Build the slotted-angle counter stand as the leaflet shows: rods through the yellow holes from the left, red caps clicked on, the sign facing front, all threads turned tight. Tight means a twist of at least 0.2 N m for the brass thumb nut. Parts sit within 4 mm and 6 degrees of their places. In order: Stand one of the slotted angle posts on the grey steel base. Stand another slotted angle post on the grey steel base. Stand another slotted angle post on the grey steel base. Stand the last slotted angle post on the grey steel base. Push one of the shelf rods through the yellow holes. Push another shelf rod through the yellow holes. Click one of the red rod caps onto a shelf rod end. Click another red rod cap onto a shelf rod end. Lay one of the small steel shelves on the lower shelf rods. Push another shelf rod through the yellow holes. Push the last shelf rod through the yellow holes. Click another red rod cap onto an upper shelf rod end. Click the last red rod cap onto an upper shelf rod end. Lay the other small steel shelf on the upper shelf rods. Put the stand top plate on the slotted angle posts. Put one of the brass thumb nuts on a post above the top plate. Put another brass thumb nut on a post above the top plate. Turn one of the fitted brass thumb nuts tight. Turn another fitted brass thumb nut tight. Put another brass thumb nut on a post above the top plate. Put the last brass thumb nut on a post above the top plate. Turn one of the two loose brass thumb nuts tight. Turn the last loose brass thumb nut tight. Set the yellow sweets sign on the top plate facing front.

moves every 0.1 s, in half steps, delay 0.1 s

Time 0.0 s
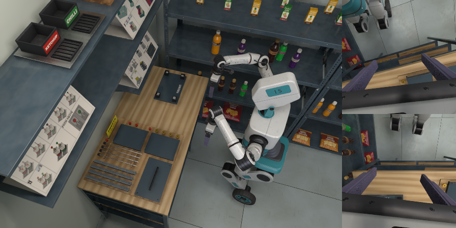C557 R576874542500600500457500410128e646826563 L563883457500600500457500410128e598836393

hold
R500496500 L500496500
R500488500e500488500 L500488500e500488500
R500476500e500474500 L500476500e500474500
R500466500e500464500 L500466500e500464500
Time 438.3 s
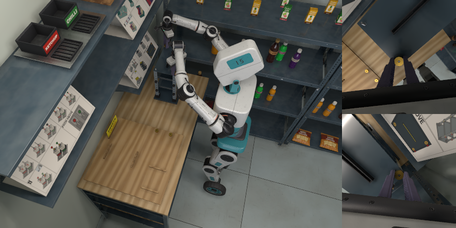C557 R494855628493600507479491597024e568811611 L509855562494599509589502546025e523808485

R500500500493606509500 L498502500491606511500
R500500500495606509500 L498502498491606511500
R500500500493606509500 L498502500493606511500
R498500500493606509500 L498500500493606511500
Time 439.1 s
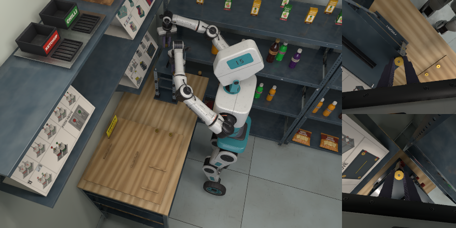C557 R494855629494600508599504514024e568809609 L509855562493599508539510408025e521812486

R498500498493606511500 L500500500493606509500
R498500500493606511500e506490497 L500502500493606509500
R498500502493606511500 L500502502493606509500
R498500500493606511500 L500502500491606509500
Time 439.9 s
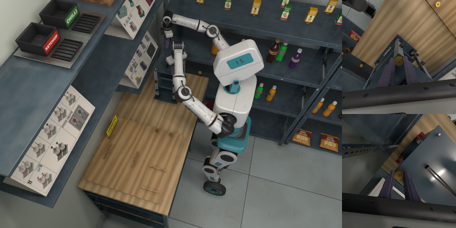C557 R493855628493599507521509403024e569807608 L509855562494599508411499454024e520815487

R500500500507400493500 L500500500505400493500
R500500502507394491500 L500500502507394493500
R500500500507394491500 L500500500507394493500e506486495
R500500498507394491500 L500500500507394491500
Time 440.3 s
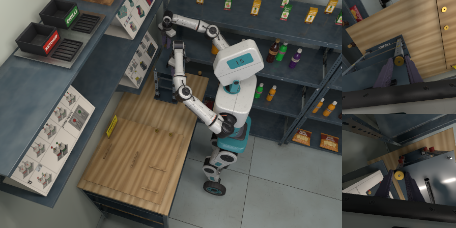C557 R493855629493600507582510443034e569808609 L509855562493599507466505406035e521813487

R502500500507394493500 L500500500509394491500
R500500500507394493500e504498502 L500500500509394491500
R500500502509394493500 L500498500507394491500
R500498500507394493500 L500500500507394491500
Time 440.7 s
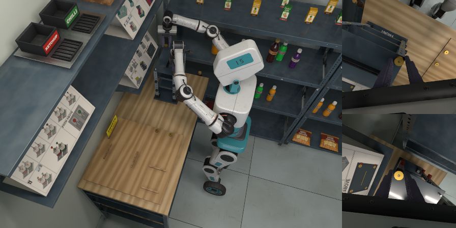C557 R494855628493599508598505522034e569809610 L509855562493599508546510412035e522811486

R500500500507394491500 L502500500507394493500
R500500502507396491500 L498500500507394493500
R500500500507396491500 L500500500509394491500
R500500500507394493500 L500500500509394491500
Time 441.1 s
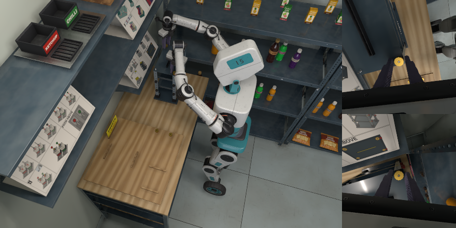C557 R494855629493599508551497586034e568810610 L509855562493599507596509474035e522809486

R500500500507394493500 L500500498507394493500
R500500502507394491500 L500498500507394493500
R500500500507394491500 L500498500507396491500
R498500498507394491500 L500500500507396491500e510484497
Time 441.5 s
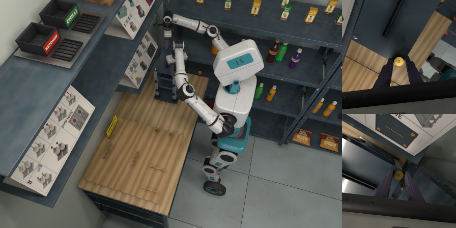C557 R494855629493599508472491596034e568811611 L509855562493599508585502553035e524807485

R500500500507394491500 L500500500507394493500
R500500500507394493500 L500500500507394493500
R500500500507394493500 L500500500509394491500
R498500500507394491500e500498496 L500500500509394491500
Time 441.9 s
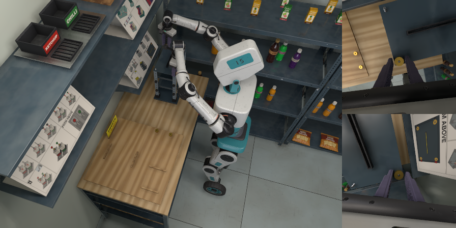C557 R493855629493599508411490544034e568812612 L509855562493599507520494598035e525804484

R500500500507394491500 L500500498507394491500
R500498500507394493500 L500500500507394491500
R500500500507394491500 L502500502507394493500
R500500500509394491500 L500500500507394493500
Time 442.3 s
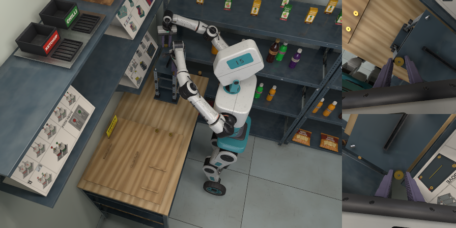C557 R493855629493599507407496464034e568812611 L509855562493599508442489580035e527801484

R500500498507394491500 L500500500507394491500
R500500500507402493465 L500500500507402491466
R500500500504442496500 L500498500504442496500
R500500500502482498500 L500500500500482498500
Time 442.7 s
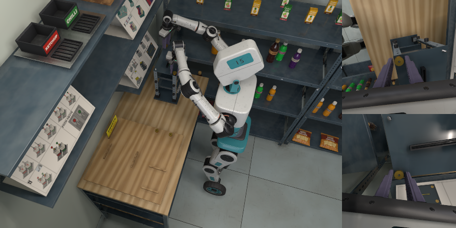C557 R493855628493599507456503410031e568813612 L509855562493599508402491519035e530799484

hold
hold
hold
hold
hold
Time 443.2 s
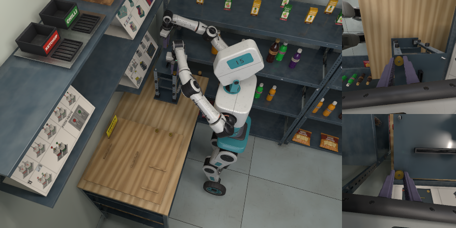C557 R493855628493600507458504409025e567813612 L509855562493600507402492516025e530799485

R500500502498546504500 L500502500498546504500
R500500502495590507500 L500502500495592509500
R500500500493604507500 L498502500493606511500
R500500500491606509500e504492498 L498500500493606511500
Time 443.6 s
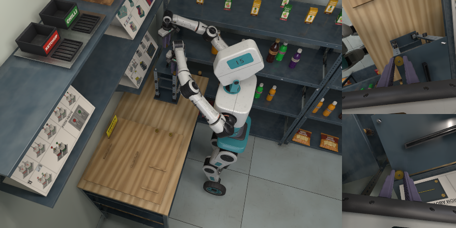C557 R493855629494599508417500444024e567813611 L509855562494600508425490565025e527801484

R500500500491606511500 L498500500493606509500
R498500500491606511500 L498500500493606509500
R498500500491606511500 L500500500493606509500
R498500498493606511500 L500500500493606509500
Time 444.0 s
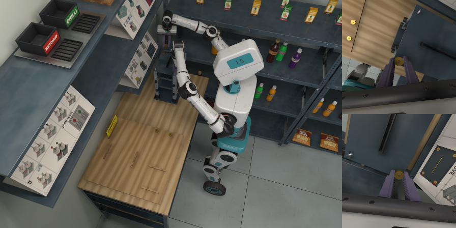C557 R494855629494600507403493523024e567812610 L509855562493600507497493600025e525804485

R498500500493606511500 L500502500495606509500
R498500500493604511500 L500502500495606509500
R498500500495606511500 L498502500493606509500
R498500502495606511500 L498502500491606509500
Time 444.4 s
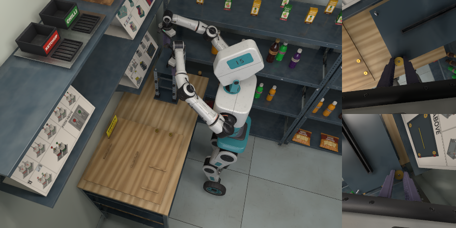C557 R494855628494600507451491586024e568811611 L509855562493599508571499570025e523807484

R498500502495606511500e506490499 L500500500491606509500
R498500502493606509500 L500500500491606509500e500504504
R498500500493606509500 L498500500491606511500
R500500500495606509500 L498500500491606511500
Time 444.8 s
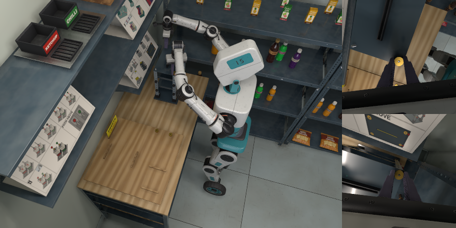C557 R494855628493600507530495595024e569810610 L509855562494600508600506496025e522809485

R500500500495606509500 L498502500493606511500
R498500500493606509500 L498502500493606511500
R498500500491606509500 L498500500493606511500
R500500500491606509500 L500500500493606511500
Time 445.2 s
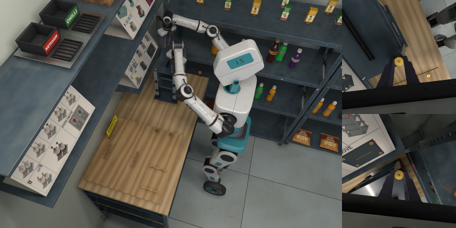C557 R494855628494599508590502543024e568809610 L509855562494600507565510424025e521811486

R498500500491606509500 L500500500493604509500
R498500498493606511500 L498500500493604509500
R498500500493606511500e508488497 L500500500493606509500
R498500500493606511500 L500500500493606509500
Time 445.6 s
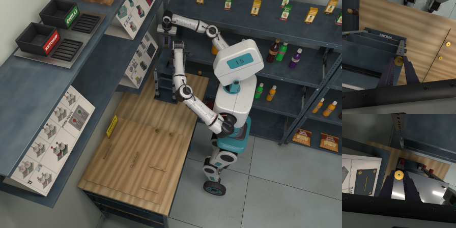C557 R494855628494600507593508464024e568808608 L509855562493599507489507401025e521813486

R496500500493606511500 L500500500493606509500
R498500500495606511500 L500502500493606507500
R498500502495606509500 L500502500491606509500
R498500502495590509510 L500500500493596509510
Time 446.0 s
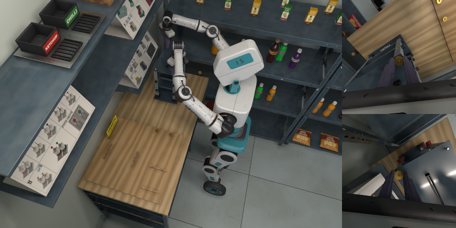C557 R494855628494600507536509407024e569807608 L509855562493599508420500440025e520815487

R498500502498516502500 L500500500496538504500
R500500502504434496500 L500500500500476500500
R500500500507400493500 L500500500502448498500
R500500500509394493500 L500500500504442496500
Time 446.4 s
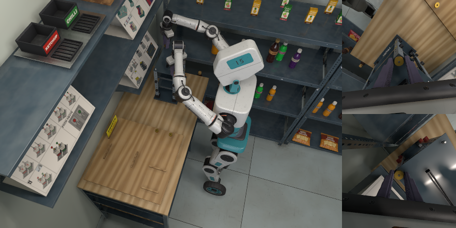C557 R493855628493600507560510421034e569808608 L509855562493599507422499438035e520814487

R500500500509394493500 L500500500506444495500
R500500500507394491500 L500500500506444495500
R500500500507394491500 L500498500504442496500
R500500500507394493500 L500498500504442496500
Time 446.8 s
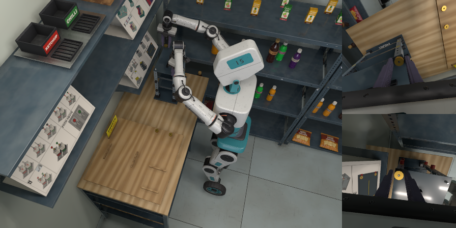C557 R493855628494600507599507491034e568809609 L509855562493599508456504410035e520814487

R502500500507394493500e502498504 L500500500504444496500
R500500500507394491500 L500500500504444496500
R498498500507394493500 L500500500504442496500
R500500500507394493500 L500500500506442495500
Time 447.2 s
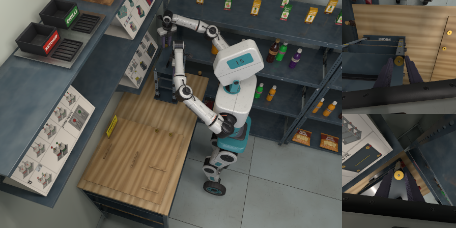C557 R493855628493600507575500567034e569810610 L509855562493599507499507400035e521813487

R502500502507394493500 L500500502506444495500
R500500500507402493465 L500500500504448496466e504490498
R500500500506440495500 L500500500502468498500
R500500500
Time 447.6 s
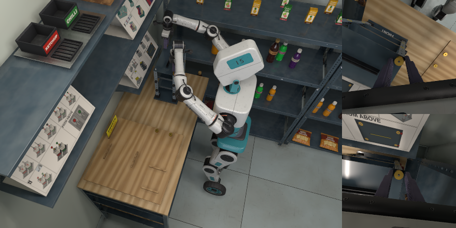C557 R494855629493599508517493598029e569810611 L509855562493599508535510407027e521811486

hold
hold
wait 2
R498500500496546502500 L498500500500510500500
R498500500495592507500 L498500500498520502500
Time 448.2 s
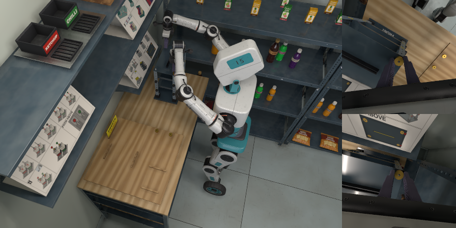C557 R494855629493599508522494597025e568810610 L509855562493599507534509407026e521812486

R500500500495604509500 L500500500498524502500
R500500500493604509500 L500500500500524502500
R500500500491606509500e501492494 L500500500500524502500
R498500498491606509500 L500500500500524502500
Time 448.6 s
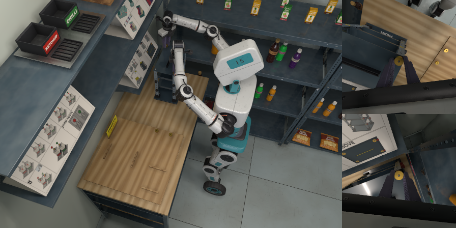C557 R494855629494599508585501552024e569809609 L509855562493600507518508402026e521812486

R498500498493606509500 L500500500500522502500
R498500498493598509500 L500502500498520502500
R498500498495562507500 L500502500500514502500
hold
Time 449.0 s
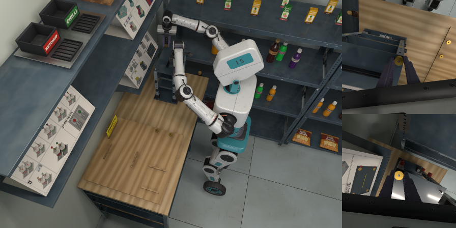C557 R494855629495600508598507480024e568809608 L509855562493599507503507400026e521812486

hold
hold
R498500498498528504500 L500502500498528502500
R498500498497552506500 L500502500496552504500
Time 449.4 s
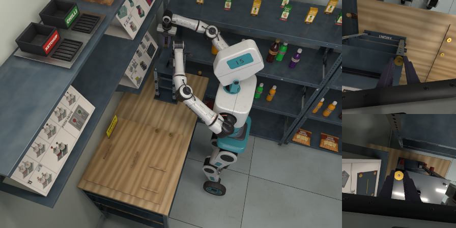C557 R494855629495600508596507473024e568808608 L509855562493599507499507400026e521812486

R498500498499538506500 L498502500498538502500
hold
hold
hold
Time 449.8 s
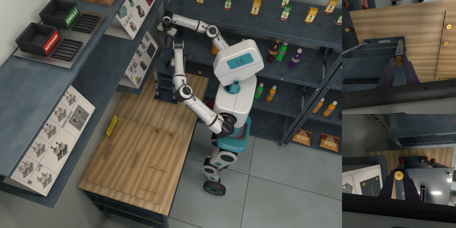C557 R494855629494600508587509452024e568808608 L509855562493600507476506403025e521813487

R498500500496528504500 L498500500498530504500
R498500500497554506500 L498500500496554504500
R498500500498538504500 L500502500498540502500
hold
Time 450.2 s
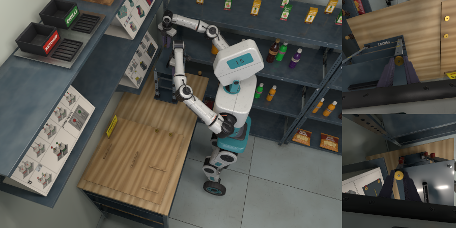C557 R494855629494600508574510433024e569808608 L509855562493599507454503411026e521813487

R498500500500504502500
hold
hold
R498500500498530504500
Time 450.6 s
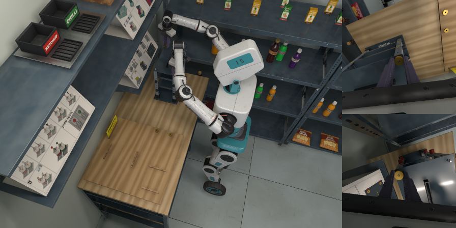C557 R494855629494600508572510431024e569808608 L509855562493599508452503412026e521813487

R498500500496554504500
R498500500498540504500
hold
hold
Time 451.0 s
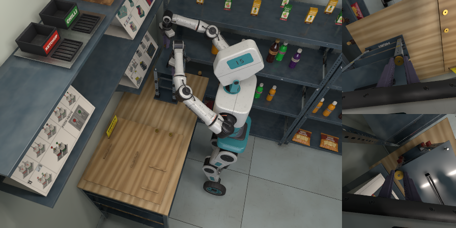C557 R493855628493599508552510415025e569808608 L509855562493599508452503412026e521813487

R498500500500502500500
hold
hold
R498502502498530504500
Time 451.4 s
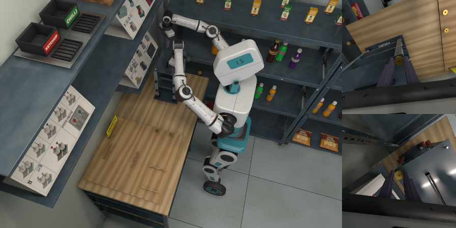C557 R493855628494600508552510415025e568808608 L509855562493599508452503412026e521813487

R498502502497554506500
R500502502498540504500
hold
R498502500500504500500
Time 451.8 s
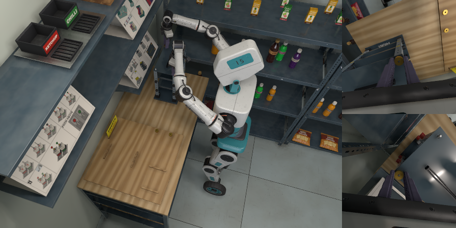C557 R494855628493599507528509405026e569807608 L509855562493599508452503412026e521813487

hold
hold
R498502500500500500512 L500502500500502500512
hold
hold
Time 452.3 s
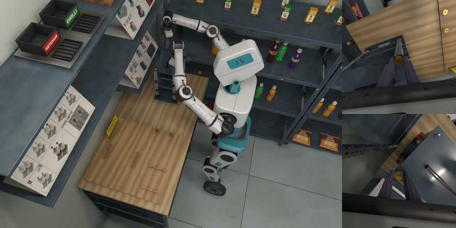C557 R493855628494600507527509404026e569808608 L509855562493599508452503412026e521813487

hold
L500500500500500500500
hold
R500492500 L500492500
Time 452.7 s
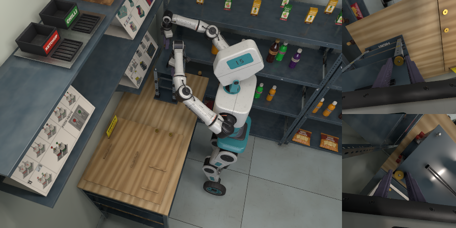C557 R493855628493600507527509404038e569808608 L509855562493599508452503412038e521813487

R500460502 L499466494500498498500e516472500
R500432500 L499442486499496494500e526460499
R502450496 L496464462501488486500
R500486498502500500500 L490508441501482476500
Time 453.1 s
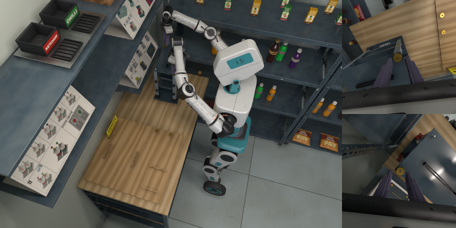C557 R494845628493600507527509404038e564806602 L509847558498600507456506410038e522808485

R496502502 L485536431501478472500e446526423
L486550429501478470500e449526419
L490556429499478470500
L491558431499478470506
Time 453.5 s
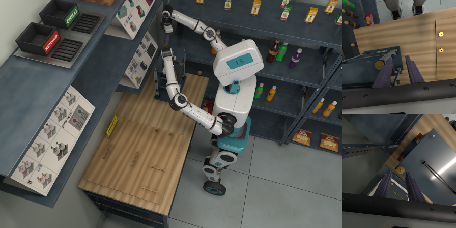C557 R493845629493599508527509404038e564807601 L506857542519598509474514404038e511815467

L489562431501478472500
L487564431501478472500
L487564431499478470500
L489562433499478470500
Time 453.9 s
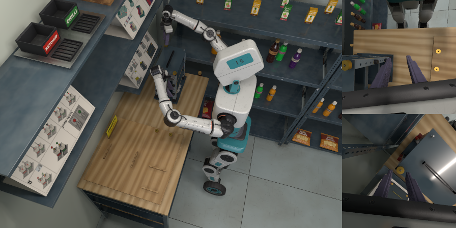C557 R493845628493599508527509404038e564807601 L503871527538591515495518402044e504828449

L489562433499478472500
L487564433499478472500e499548432
L487564433501478472500
L487562433501478472500
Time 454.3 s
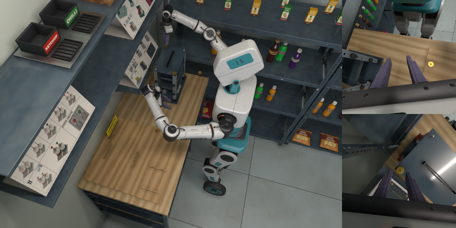C557 R493845629493599508527509404038e564807601 L500886512554581523516517403044e503840433

L485564433499478472500
L485564435499480472500
L485566435499480472500
L485570435499478472500
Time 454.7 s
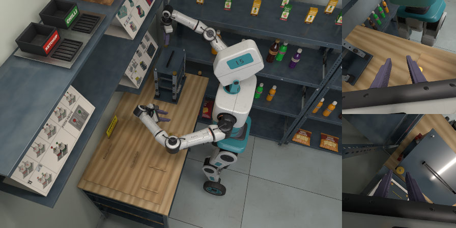C557 R493845629493599508527509404038e564807601 L497900497566568533535511407044e506851422

L485574437499478474500
L484576441499480476500
L486578445502482478500
L487576451500484480500e503542512
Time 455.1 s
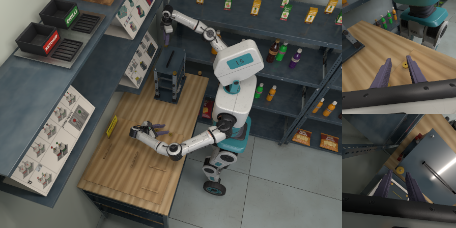C557 R493845629493599508527509404038e564807601 L493917484571554545551503414044e509862418

L493546471499492488500e499522514
L497514492
hold
hold
